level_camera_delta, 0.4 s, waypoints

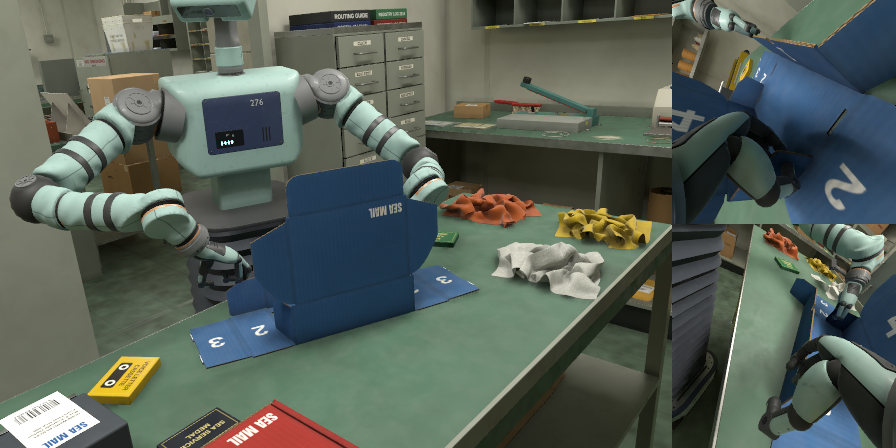R -247 453 1009, -11 98 19, 97 7 25, 25, tips 13 13 90, 13 65 91, 5 37 63. L 84 484 1019, 12 96 -24, 91 -1 42, 0, tips 13 -27 90, 17 -39 89, 5 -40 54. Base. Camera 510, -2 32 95, 100 7 0

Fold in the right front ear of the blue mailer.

R528506458489499498501t500499500i500500500m500500500 L499513500501500501500t505478488i503514490m500501501 B500500500
